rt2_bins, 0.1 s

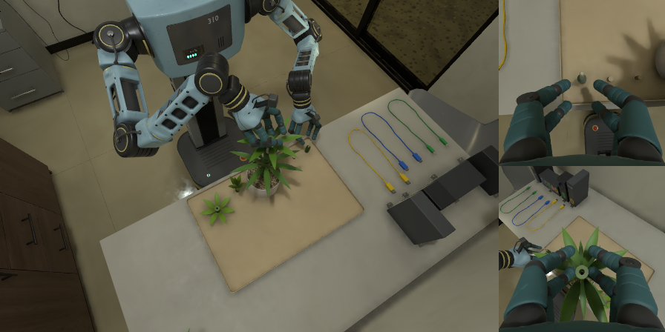R 517 8 342, 50 45 -74, 67 -75 0, 17, tips 19 -17 131, 19 17 131, -19 17 131, -19 -17 131. L 446 222 63, 49 -3 -87, -6 -100 0, 31, tips 18 24 131, 19 -23 131, -19 -23 131, -19 23 131. Base. Camera 777 -221 908, -36 22 -91, 50 87 1

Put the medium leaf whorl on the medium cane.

0 128 128 126 128 128 128 216 128 128 128 128 128 128 128 128 128 128 128 128 129 128 126 128 128 128 185 128 128 128 128 128 128 128 128 128 128 128 128 128 128 128
